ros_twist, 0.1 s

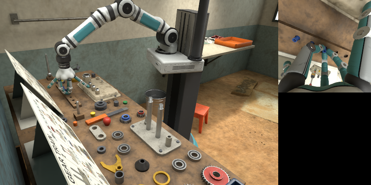R 711 144 35, 0 0 -100, 13 99 0, 8, tips 0 -12 146, 112 -37 129, 7 9 147, -7 10 147, -112 -37 129. Base. Camera 588 1258 572, -24 -86 -45, -97 25 4

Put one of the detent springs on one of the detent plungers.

twist: {linear: {x: -0.021, y: 0.003, z: 0.109}, angular: {x: 0.00, y: 0.00, z: 0.00}}
gripper: {position: 0.000}
thumb: {thumb_x: 0.000, thumb_y: 0.000, thumb_z: 0.000}
index: {index_x: -0.016, index_y: 0.011, index_z: 0.016}
middle: {middle_x: 0.000, middle_y: 0.000, middle_z: 0.000}
ring: {ring_x: 0.000, ring_y: 0.000, ring_z: 0.000}
little: {little_x: 0.000, little_y: 0.000, little_z: 0.000}
cmd_vel: {linear: {x: 0.000, y: 0.000}, angular: {z: 0.00}}
